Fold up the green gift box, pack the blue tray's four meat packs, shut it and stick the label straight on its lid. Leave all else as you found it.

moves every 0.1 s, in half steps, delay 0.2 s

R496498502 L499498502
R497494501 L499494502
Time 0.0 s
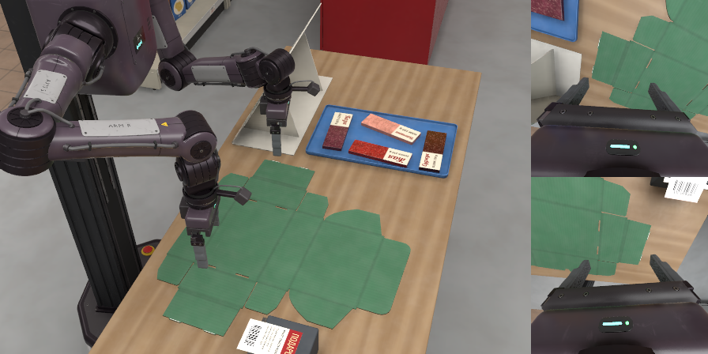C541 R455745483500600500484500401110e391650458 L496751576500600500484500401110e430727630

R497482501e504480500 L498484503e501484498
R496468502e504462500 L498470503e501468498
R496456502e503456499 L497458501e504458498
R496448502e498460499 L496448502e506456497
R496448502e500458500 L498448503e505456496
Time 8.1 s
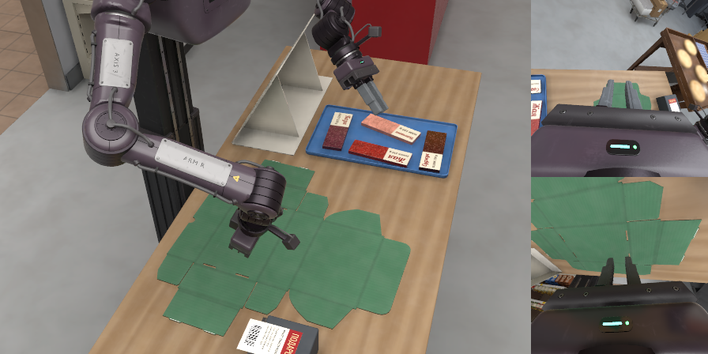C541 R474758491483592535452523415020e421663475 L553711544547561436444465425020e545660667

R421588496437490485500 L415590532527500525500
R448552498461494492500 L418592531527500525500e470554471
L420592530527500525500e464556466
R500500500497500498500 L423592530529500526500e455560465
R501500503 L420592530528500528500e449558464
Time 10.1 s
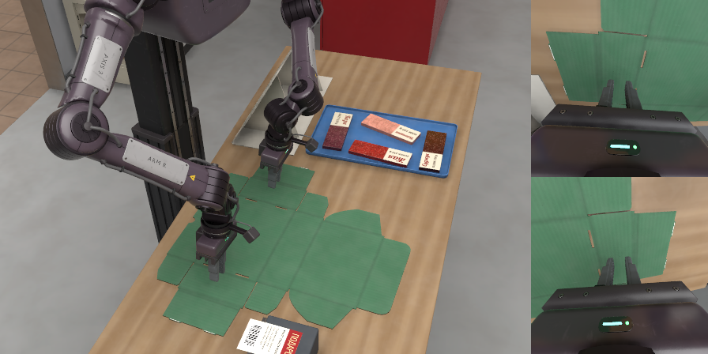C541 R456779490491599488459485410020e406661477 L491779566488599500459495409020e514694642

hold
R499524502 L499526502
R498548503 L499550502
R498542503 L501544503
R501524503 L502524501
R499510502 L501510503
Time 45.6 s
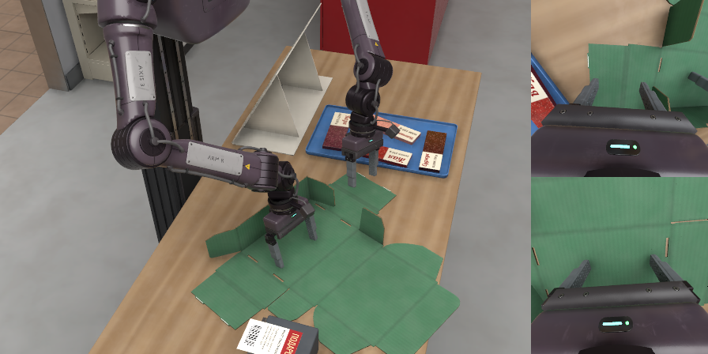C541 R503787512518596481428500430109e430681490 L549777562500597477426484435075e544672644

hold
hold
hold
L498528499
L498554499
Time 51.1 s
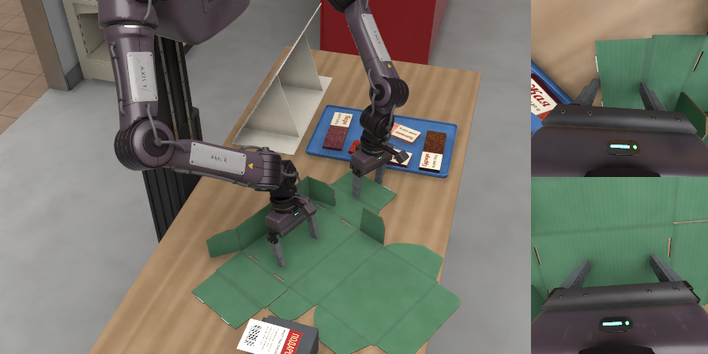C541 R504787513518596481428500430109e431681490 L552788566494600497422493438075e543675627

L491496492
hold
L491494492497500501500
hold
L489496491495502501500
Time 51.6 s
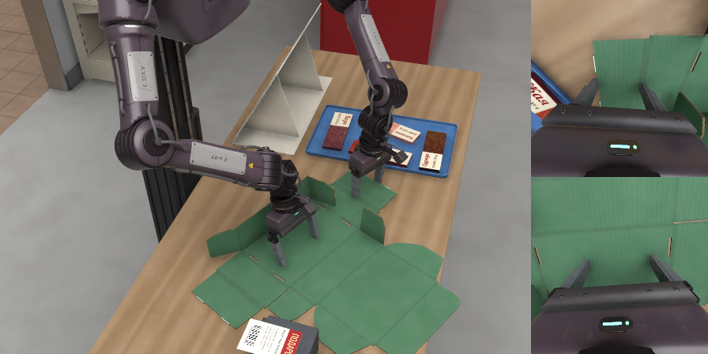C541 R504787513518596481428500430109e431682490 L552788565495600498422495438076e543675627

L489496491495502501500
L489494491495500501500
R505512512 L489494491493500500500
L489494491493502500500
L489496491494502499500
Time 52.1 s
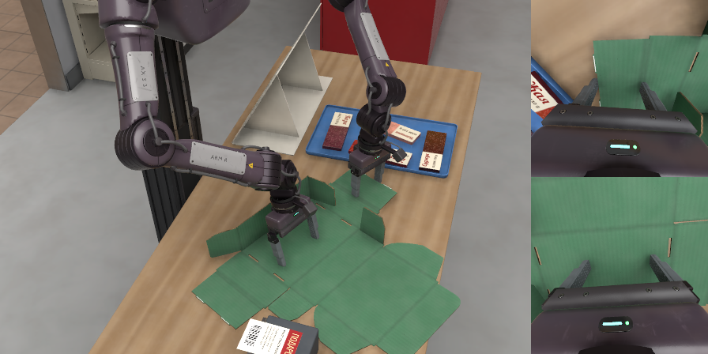C541 R504787513518596481428500430109e431682490 L552787565497600496422495437076e543675629

L489496491
L489496491493502500500
L489498491489502499500
L489498491490500497500
L489498491490500497500
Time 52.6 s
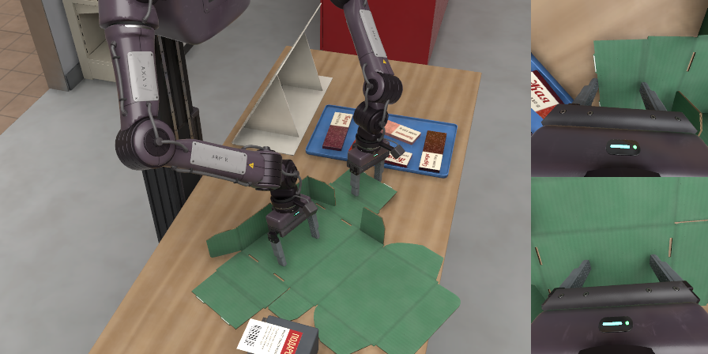C541 R505787513518596481428500430109e431682491 L552786565500600492422495438076e543675633

L489498491489502499500
L489498491489502499500
L487498490489500499500e501496514
R503514511 L487496490488498500500e503496515
L487496490487498502500e499498518
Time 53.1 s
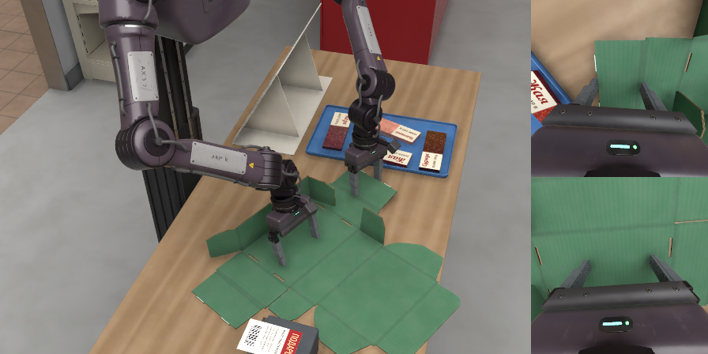C541 R505787513518596481428500430109e431682491 L552786565505599485422495437076e543675638

L487496490485498503500
L487496490485498503500
L487494490485498503500
L486488488478492506500
L487480486471486511500
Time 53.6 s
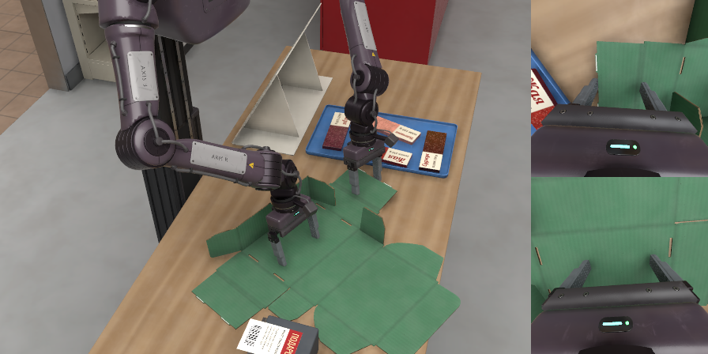C541 R505787513518596481428500430109e431682491 L552785565508597475424490435076e543674644

L484470484473488515500
L479466481482494515500
L468464475500502509500
R502514508 L461466471513510501500
R500514507 L472478477512508500500
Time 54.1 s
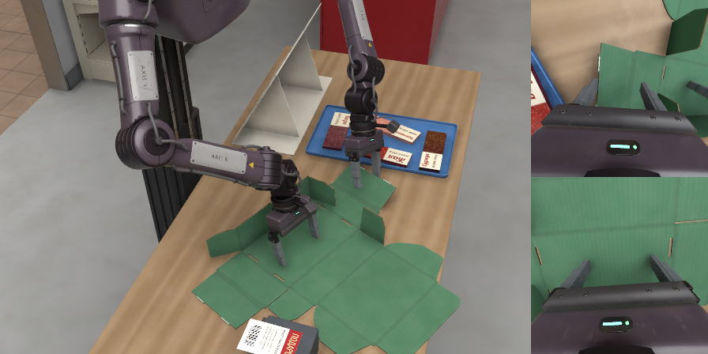C541 R505787513518596481428500430108e431682491 L552779563506591459432473432076e542672654

hold
hold
hold
L496500495515504502460
L493500492531504499460
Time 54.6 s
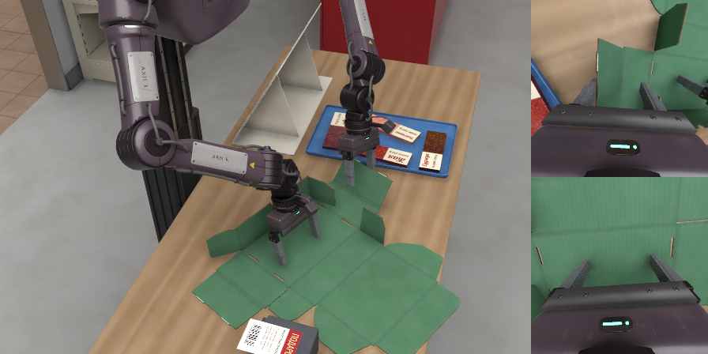C541 R505787514518596481429500430110e432682491 L547775560504594465429478433075e544672650

L495502488525502496460e507504435
L496508491514502492500
L497510494508500486460
L498510496504500484460
L497512498503502490460
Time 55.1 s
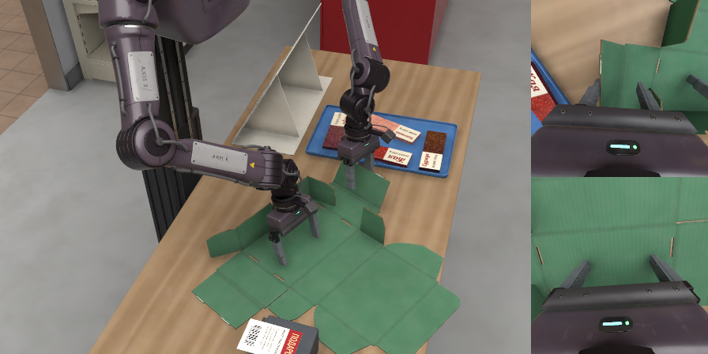C541 R505787514518596481428500430109e432682491 L546776559507598482428492431055e545673639

hold
hold
hold
hold
L502500504502498497500
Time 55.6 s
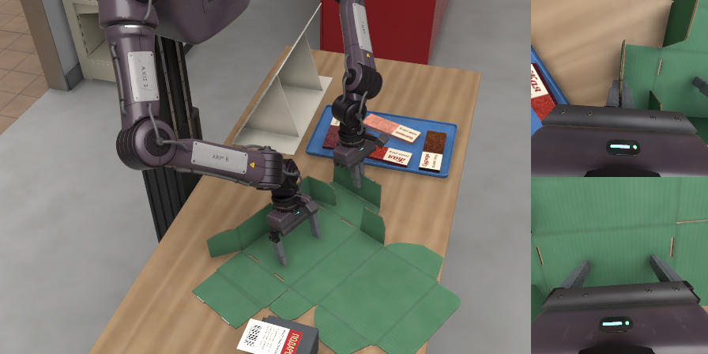C541 R505787514518596481428500430109e432682491 L546777558513598485427499432002e544674637

L500500500509498489500
L497500498518500480500
L496500495521500475500
L494500494520500477500
L492498493523500476500
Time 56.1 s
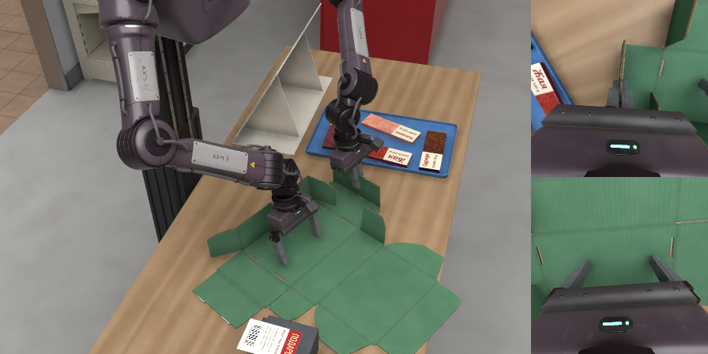C541 R505787514518596481429500430110e432682491 L545777557523597493428512432002e543675632

L492494493520500477500
L496482495507500492500
L497468498492500507500e517488519
L496458495490500510500
L490454490493500505500
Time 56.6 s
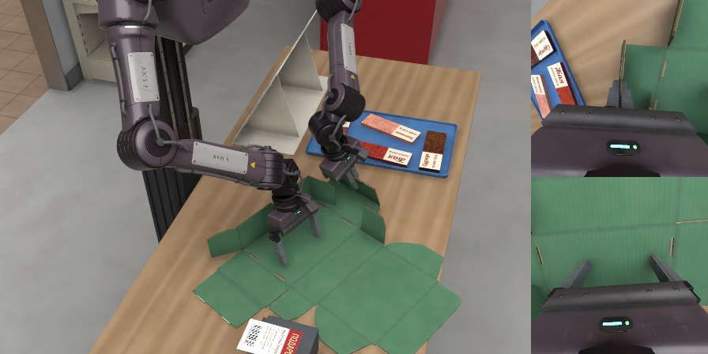C541 R505787514518596481429500430110e432682491 L543774556537593506431532435002e537680621

L485454487495500504500
L480456482495500504500
L478462478
L476466477
L484478484
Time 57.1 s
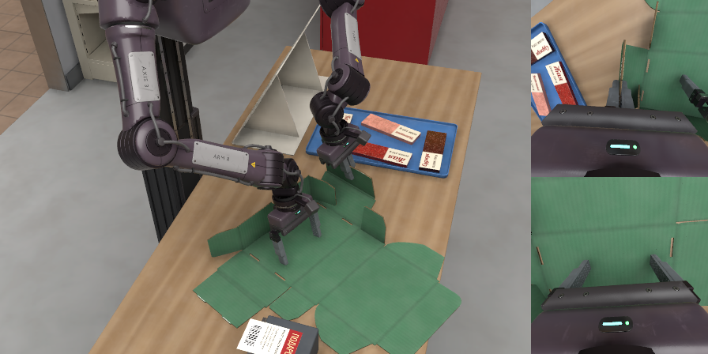C541 R506787515519596481428500430110e432682491 L539763551529596500429522433002e539678624

R490506497499500502460 L497490498497500501533
R482466487499500502460 L515504518485500514500
R471420479499494502460 L529512530472498528500
R455408490496472500500e451448449 L532514537469500531500e534466605
R429424508493448500500e448434442 L529504535473502526500
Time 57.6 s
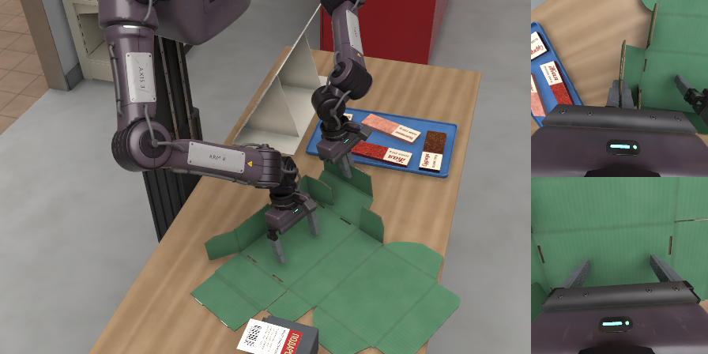C541 R503782512518597482429500430110e430681490 L539761551522597494428512432007e539679626

R416440514493436500460e442426448 L522468526485502514500
R411448514493434500460e440424459 L508440509495500501540
R411458514493434500460 L475462467500500496540
R413468515493434500460 L442506432501500494540
R412484517493434500460 L428534417501500494540
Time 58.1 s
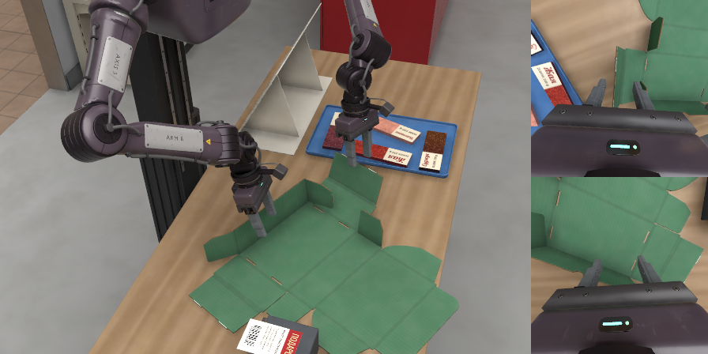C541 R484764514526596487473495404057e414663476 L545755556509597479428492432056e545671645

R412496517494434499500 L429546418502500492532e467532405
R411506518494434499500 L436558427502500492500e463524407
R413514519491434500500 L441568434501500494500e456522415
R414518518491434500500 L445576439500500496500e450520418
R418518518493438500500 L451578444499500495500e444516420
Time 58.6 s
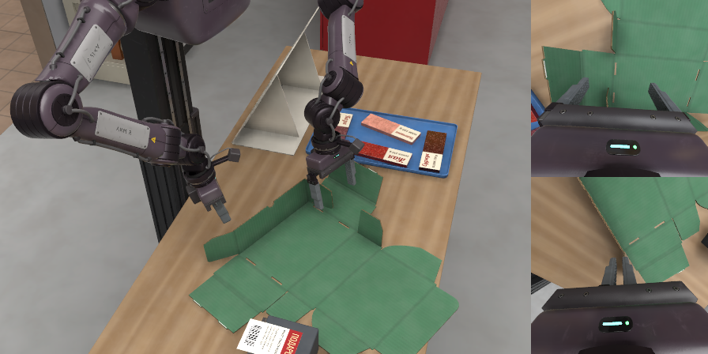C541 R460762518530595499534489407010e398647473 L527767534515597481427498431110e538679623

R450510511496462500500 L469570466e454510444
R483504506498486499500 L489560491e468506468
R498500503 L500542504
L501524505
L501512503
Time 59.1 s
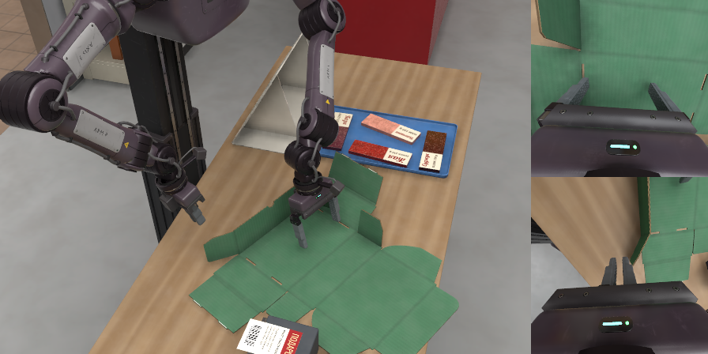C541 R446765521530595506565485426010e394642474 L518786524518597482427500431110e525683606

L499508502500500500500
L499510502
hold
L498512503
hold
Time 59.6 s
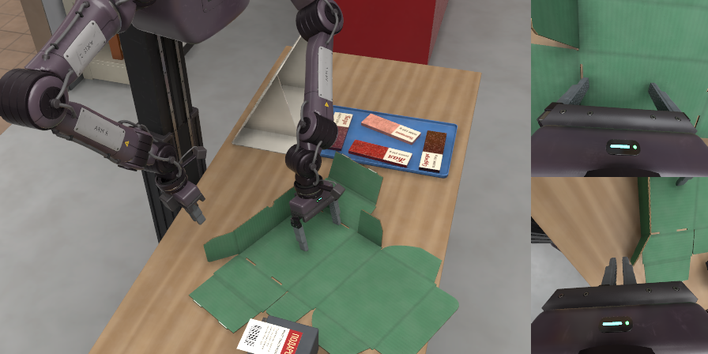C541 R446765521530595506565485426010e394642474 L518788524518597481427500431110e524683605

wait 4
R502500501
hold
hold
hold
R493520489
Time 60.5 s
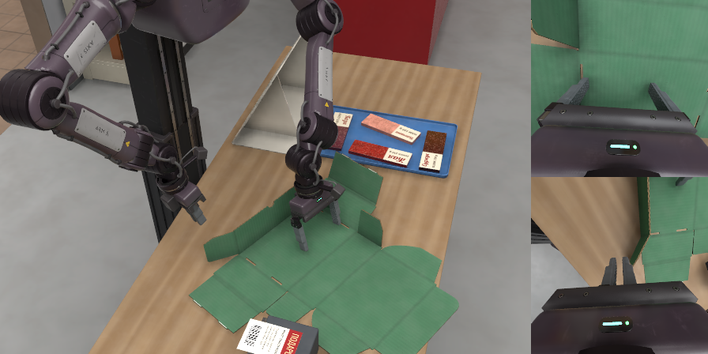C541 R446765521530595506565485426010e394642474 L518788524518597481427500431110e524683605

R488542477500498500540
R491554483500498500540
R499556495500500500540
R508538491499500502540
R518516480499500502540
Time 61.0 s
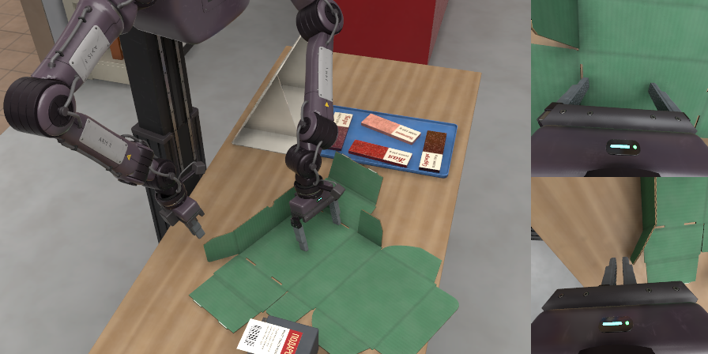C541 R445774517530595506566485426010e396646474 L518788524518597481427500431110e524683605

R522506469500500500540
R528504463500500500528
R547502467
R571502476
R588500500e545526494
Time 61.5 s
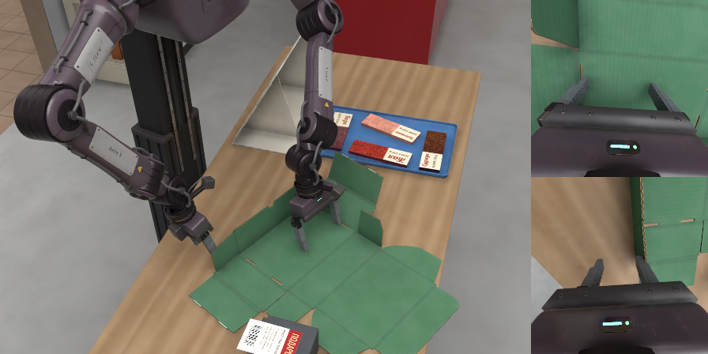C541 R451779510529595506566485426065e399650474 L518788524518597481427500431110e524683605

R595500522500500500463e555536497
R587498545e555540504
R575498554
R543498541
R517496519
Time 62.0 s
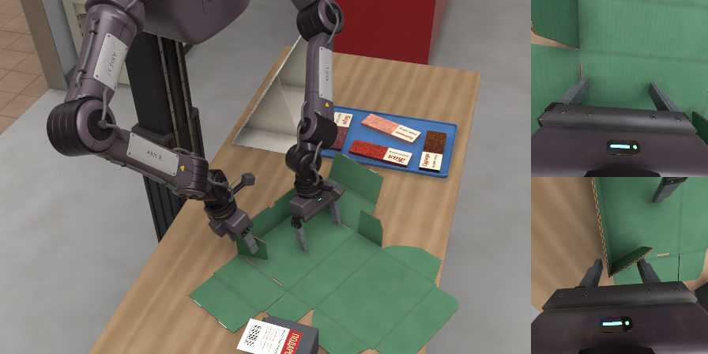C541 R474779514529595506565485426055e411657474 L518788524518597481427500431110e524683605

R508494507
R509494505501500498492
hold
R509496500499502497518 L498512503
hold
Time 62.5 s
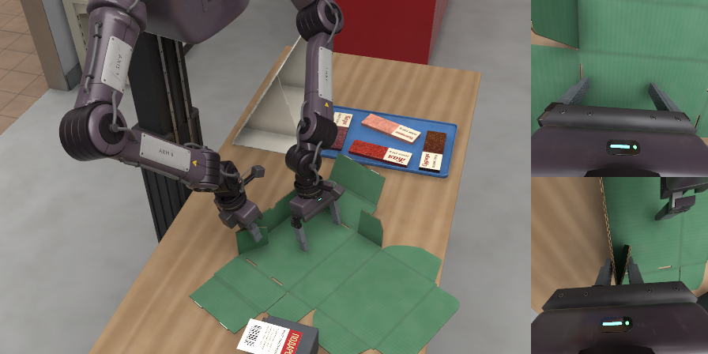C541 R477779519528596507566486426025e415661475 L518788524518597481427500431110e524683605

hold
hold
hold
hold
R497500498500500500500
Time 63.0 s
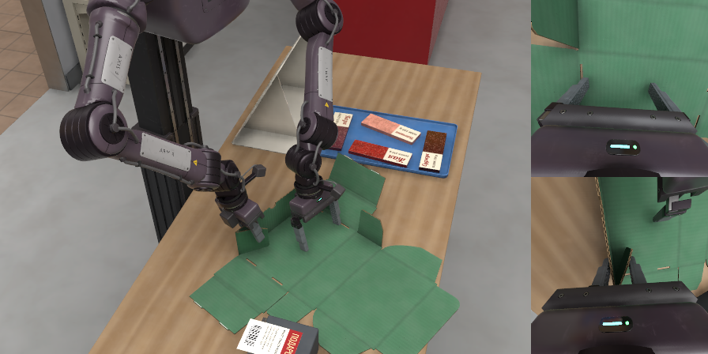C541 R478778519529595506565485426039e415661475 L518788524518597481427500431110e524683605

R487500483
R475500463
R460494449
R452480447500502500526
R457446455503508499500
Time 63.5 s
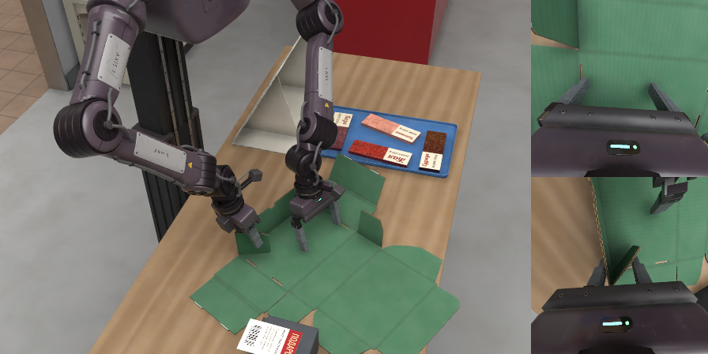C541 R475778514529595506565485426044e413659474 L518788524518597481428500431110e523683604

R475418463503518499500
R504430461505536499500
R528460456508554498500
R538478453510562499500
R541486452510562499500
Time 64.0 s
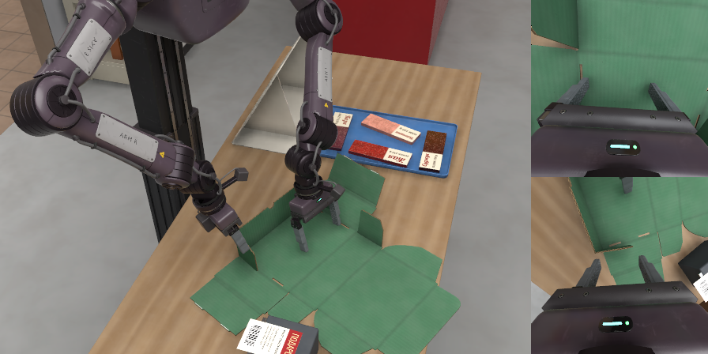C541 R469763500531595503548487413070e400644472 L518788524518596481428500431110e523683604

R538496453509562496500
R537506452509564496500e524514495
R537520452511564497500
R538530453510562499500
R536544454510562499500
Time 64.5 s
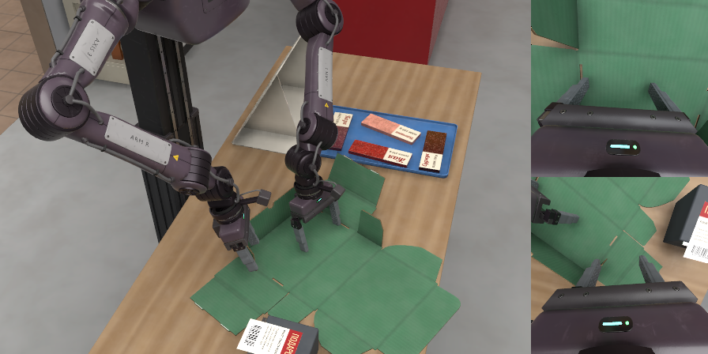C541 R480762487533594493490496401070e403645471 L518788524518597481428500431110e523683605

R537550452509562496500
R536554454509562496500
R531552458508558498500
R519530474504536500500
R506508494
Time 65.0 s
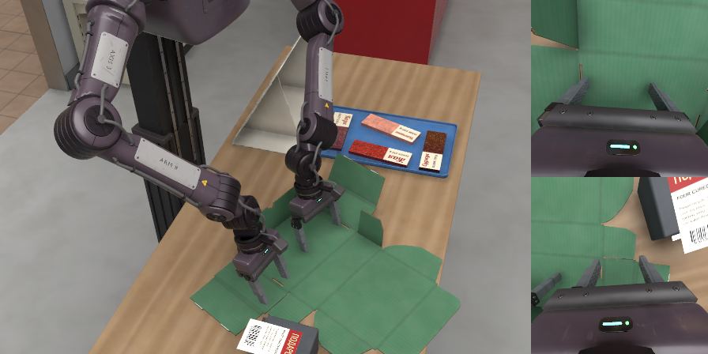C541 R490776473528595484436506424070e413657473 L518788524518597481428500431110e524683605

R499498502500502500500
hold
hold
L499494506
L497478505
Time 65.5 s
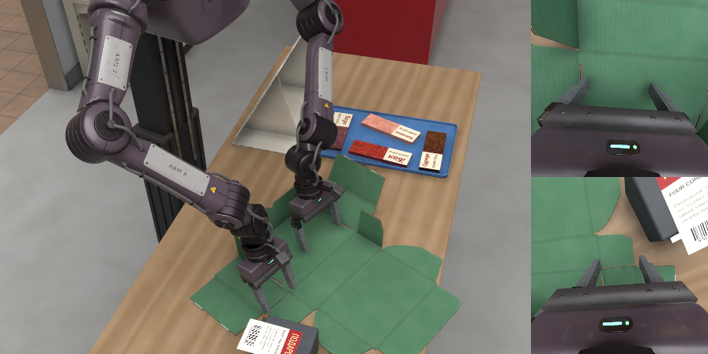C541 R491778471526595483428507431070e417661474 L518788524518596481428500431110e524683605

L493478492500498500500
L490494485500496500500
L490510490
L495518497
L499516502
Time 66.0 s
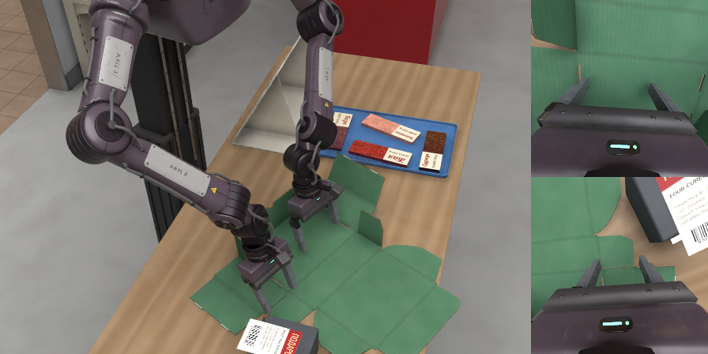C541 R491778471526595483428507431070e417661474 L517785522518597482429500430110e523683604

L501510503
L502510504
R502504501
R505528496500498500500
R508548493500496500500e531526511
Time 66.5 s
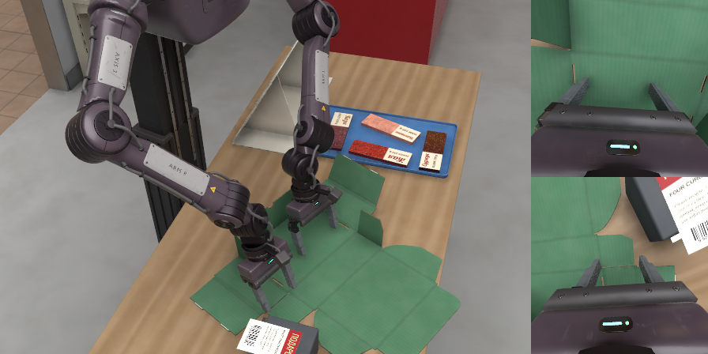C541 R491778471526595482428507431070e417661474 L516788521518597481429500430110e521684602

R507542500e528522511
R505524503e516516509
R506512510e510510506
R511502513
R513496514
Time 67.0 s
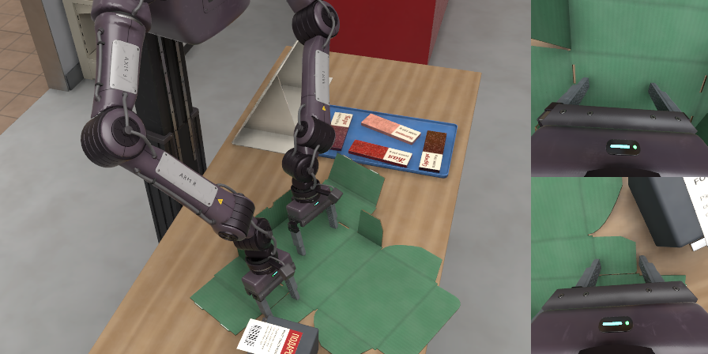C541 R493787470526595483429507430070e422666477 L516788521518597482429500430110e521684602

R513490514
R512478511
R513466514
R519456520
R524450527502500497500
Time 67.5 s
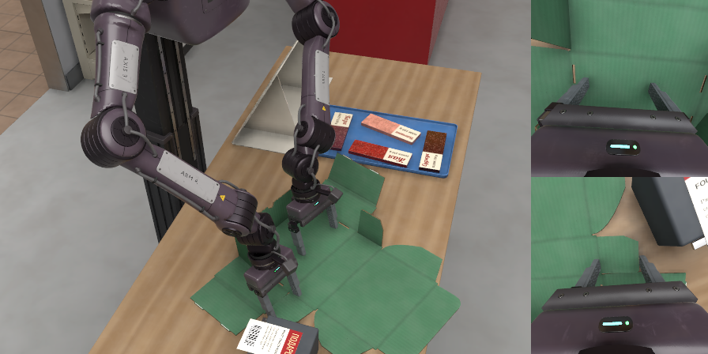C541 R494785471525595482429505430071e422665476 L516788521518597482429500430110e521684602

R535446539508500491500
R544448548515498486460
R552456555522498478460
R553468553526500475460e495494497
R546486545527500474500
